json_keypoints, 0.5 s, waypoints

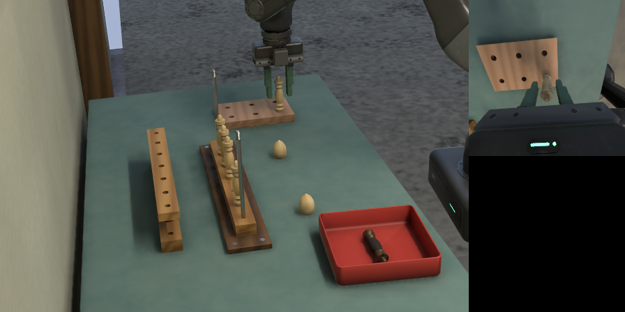R 468 -333 70, 0 1 -100, -99 -10 0, 36. Base. Camera 620 1335 736, -2 -90 -44, -100 5 -6
{"arm": {"points": [468.6, -333.5, 189.5, 496.0, -329.9, 69.4, 440.3, -335.6, 69.6]}, "base": [0.0, 0.0, 0.000]}

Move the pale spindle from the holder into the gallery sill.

{"arm": {"points": [468.1, -332.6, 185.9, 477.7, -331.8, 65.9, 457.8, -333.8, 65.9]}, "base": [0.0, 0.1, 0.000]}
